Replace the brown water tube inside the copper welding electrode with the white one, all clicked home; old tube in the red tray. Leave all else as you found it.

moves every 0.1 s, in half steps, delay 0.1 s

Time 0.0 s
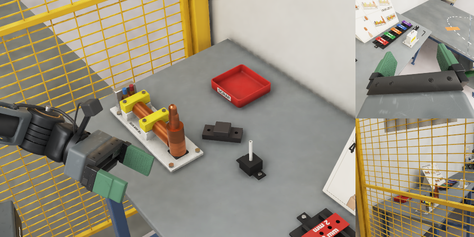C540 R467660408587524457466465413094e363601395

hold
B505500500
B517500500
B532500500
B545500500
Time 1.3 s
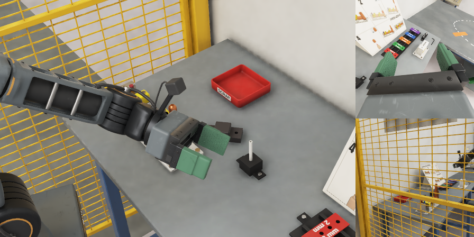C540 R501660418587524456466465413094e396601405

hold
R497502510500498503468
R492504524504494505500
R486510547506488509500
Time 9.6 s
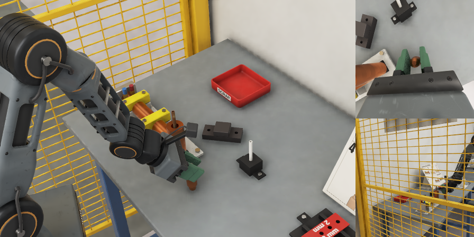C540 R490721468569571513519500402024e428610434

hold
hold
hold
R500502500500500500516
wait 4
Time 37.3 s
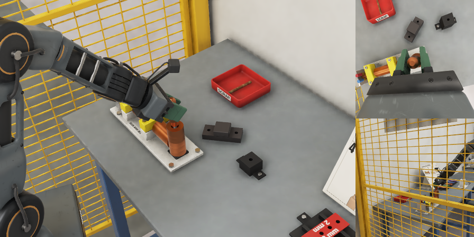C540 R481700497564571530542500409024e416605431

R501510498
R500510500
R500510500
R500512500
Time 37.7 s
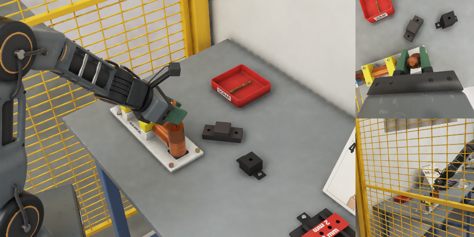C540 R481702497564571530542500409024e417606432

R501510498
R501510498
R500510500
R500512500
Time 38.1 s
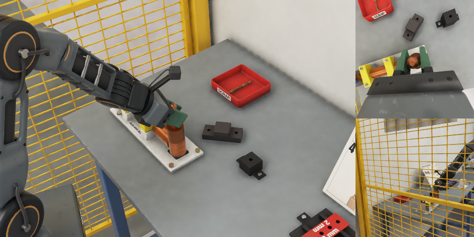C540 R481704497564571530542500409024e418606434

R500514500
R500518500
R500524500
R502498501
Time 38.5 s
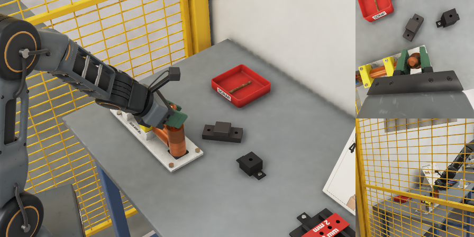C540 R480705497565570530542501409024e418607434

hold
hold
hold
hold
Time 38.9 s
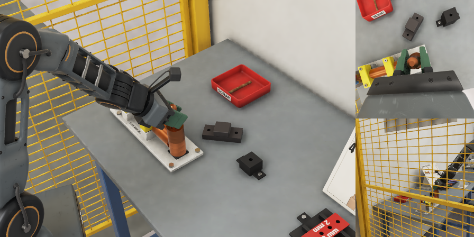C540 R480705497564571530541500409024e418607434

hold
R503494500
hold
hold
hold
hold
hold
hold
R500498500500500500500
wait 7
R500500500500500500516
hold
hold
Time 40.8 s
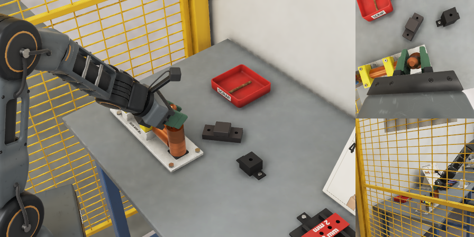C540 R480705497564571529541500409024e418607434

hold
hold
hold
R500498500500500500530
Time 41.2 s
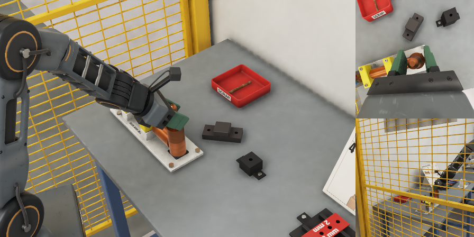C540 R480705497564571530541500409040e418607434

R501486498500498500500
R501470498
R501450498
R498432499498500499500
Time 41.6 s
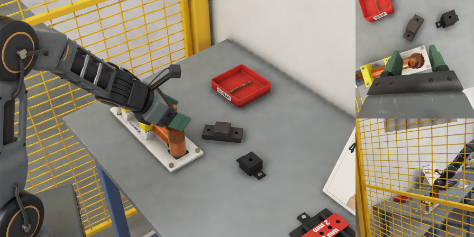C540 R481702497564571530542500409067e417606432

R492416497
R485408494
R481412491
R481428491
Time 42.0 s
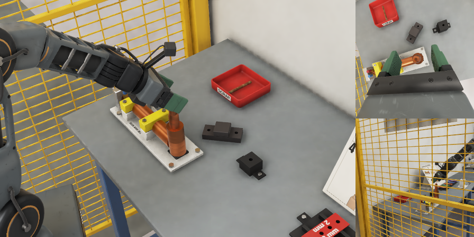C540 R478683496564571530542500409070e408601419

R489450495
R492470497
hold
hold
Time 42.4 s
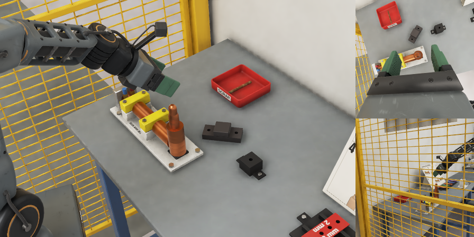C540 R476674495564571530542500409070e406601414

R500500500
hold
hold
hold
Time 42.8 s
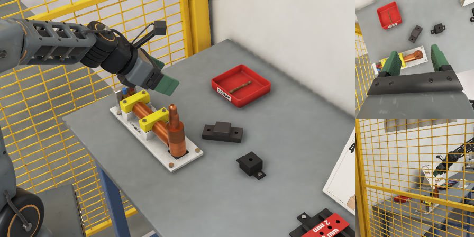C540 R476674495564571530542500409070e405601414

hold
hold
hold
hold
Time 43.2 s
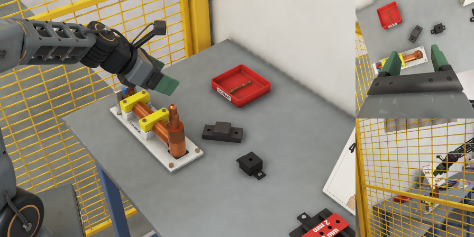C540 R476674495564571530542500409070e405601414

done
